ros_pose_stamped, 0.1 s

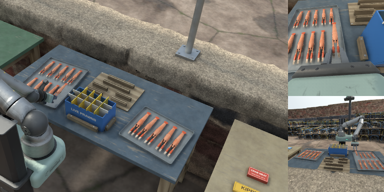R 433 246 62, 76 6 -65, 9 -100 1, 25. Base. Camera -639 -761 1401, 69 27 -67, 45 -88 11
pose: {position: {x: 0.4333, y: 0.2459, z: 0.0616}, orientation: {x: -0.906, y: -0.042, z: -0.420, w: 0.012}}
gripper: {position: 0.0247}
base: {forward: 0.0000, left: 0.0000, turn_left: 0.000}

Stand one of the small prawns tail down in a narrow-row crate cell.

pose: {position: {x: 0.4336, y: 0.2254, z: 0.1071}, orientation: {x: -0.919, y: -0.029, z: -0.393, w: -0.012}}
gripper: {position: 0.0205}
base: {forward: 0.0000, left: 0.0001, turn_left: 0.000}
